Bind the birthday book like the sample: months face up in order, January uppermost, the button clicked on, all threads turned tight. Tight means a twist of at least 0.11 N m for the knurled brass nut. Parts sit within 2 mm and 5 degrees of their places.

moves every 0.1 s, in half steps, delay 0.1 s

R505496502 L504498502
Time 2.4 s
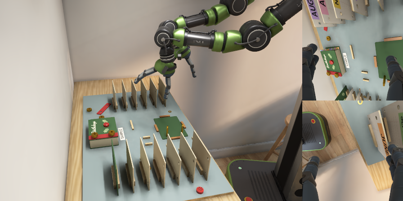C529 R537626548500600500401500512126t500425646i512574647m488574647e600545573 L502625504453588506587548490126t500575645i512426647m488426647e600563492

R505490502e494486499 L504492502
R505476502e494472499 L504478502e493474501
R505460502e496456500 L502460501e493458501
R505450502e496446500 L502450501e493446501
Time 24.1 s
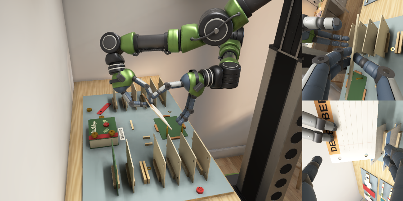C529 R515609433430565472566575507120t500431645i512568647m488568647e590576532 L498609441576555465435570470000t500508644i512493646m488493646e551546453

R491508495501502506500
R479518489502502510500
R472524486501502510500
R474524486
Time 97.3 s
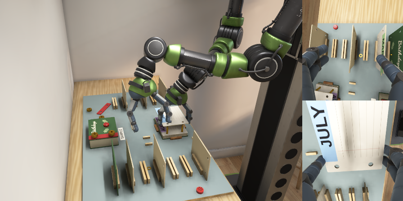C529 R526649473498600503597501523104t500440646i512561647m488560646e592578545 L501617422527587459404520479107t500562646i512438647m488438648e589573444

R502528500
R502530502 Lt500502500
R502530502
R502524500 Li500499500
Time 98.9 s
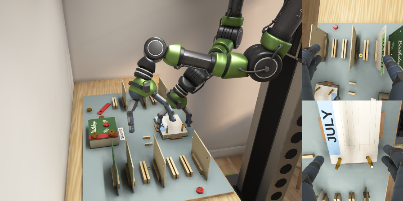C529 R525648474498600503597501523102t500440646i512560647m488559646e593578547 L501617423527587459404519479120t500569645i512432647m488432646e590573444

R490430577516500502500t500512500i500488500m500487500 L518506531507498507500
R487450601518500505500t500512500i500488500m500487500 L521508537509498509500
R486460609519500505500t500512500i500488500m500487500 L522510542508500511500
R485464613521500505500t500512500i500488500m500488500 L525512548510500512500
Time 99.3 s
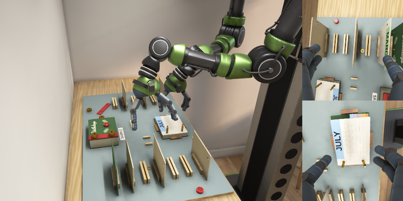C529 R524636488496599511597501523075t500453646i512546646m488544646e599578554 L504619429523590463404515479120t500569645i512432647m488432646e596574445

R485466613523500506500t500512500i500488500m500488500 L528512555512500514500
R485470613523500506500t500512500i500488500m500488500 L531516561514500516500
R485476615523502506500t500501500i500499500m500499500 L537518566515500518500
R485484615523502506500t500507498i500495499m500495499 L538518572517500519500
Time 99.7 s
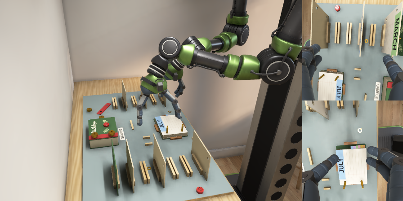C529 R521630508494597524597501523047t500467646i512533647m488530646e605577559 L509622439514594470402508480120t500569645i512432647m488432646e605576445

R483488615523500507500t500505500i500495500m500497500 L541520579517500521500
R483494617525500508500t500505500i500495500 L544522585519500523500
R483498617525500506500t500499501i500500501m500501501 L547524592521500523500
R483500613525500506500t500506499i500496500m500495500 L552526599522498526500
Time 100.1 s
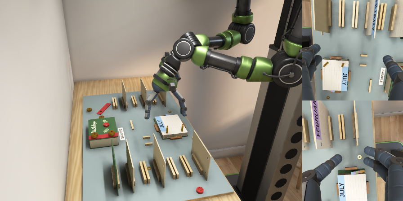C529 R518629530491592538597501523040t500471645i512529646m488528646e613575561 L516625453502598480402498480120t500569645i512432647m488432646e617578443

R486502609525500506500t500501500i500498500m500499500 L552528599524498526500
R488500595521500507500t500505499i500496499m500496499 L546524586521500523500
R490502581518500505500t500498500i500499500m500501500 L535518564516500516500
R493500560514500504500 L521510537509500509500
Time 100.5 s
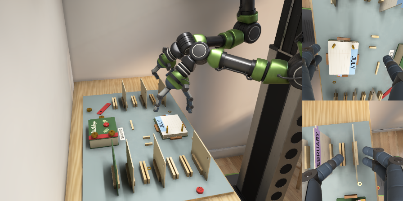C529 R516629548488586550597500523035t500474645i512526646m488525646e618574560 L524630470488599493403487478120t500569645i512432647m488432646e627577439

R494500542512500504500
R496500524i500501500
hold
hold
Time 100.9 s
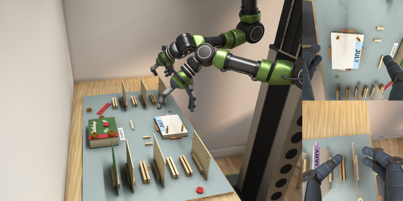C529 R514629556487582555597500523037t500472645i512527647m488527646e620574559 L526631473485599496404485478120t500569645i512432647m488432646e628577438

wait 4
R502500498
hold
hold
hold
R502514500t500504500i500495500m500495500
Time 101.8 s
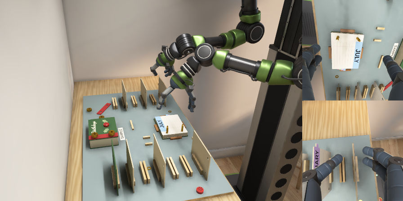C529 R514629556487582555597501523038t500472645i512527646m488527646e620574559 L526631473485599496404485478120t500569645i512432647m488432646e628577438

R504530503498500498500
R506546503
R508552503t500504500i500495500m500495500
R506546503i500495500m500495500
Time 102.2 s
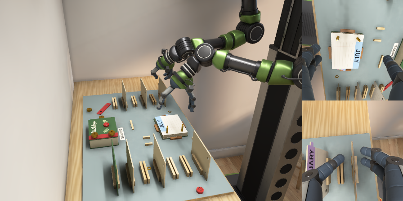C529 R515636556488583555597500522029t500476645i512522646m488522646e619574558 L526631473485599496404485478120t500569645i512432647m488432646e628577438

R506534503t500504500i500495500m500495500
R504518503t500504500i500495500m500495500
Ri500495500m500495500
Rt500504500i500495500m500495500
